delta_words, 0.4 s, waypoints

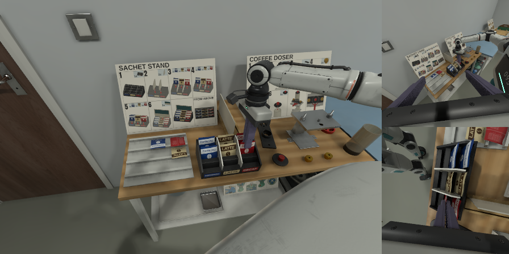R 205 482 407, 3 98 -17, -16 18 97, 3. L -211 108 94, 47 53 70, 85 -7 -52, 128. Base. Camera 571, 0 70 72, 100 0 0

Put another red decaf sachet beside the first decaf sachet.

R down 4 tipaway 0 open 3 L right 0 B500500500
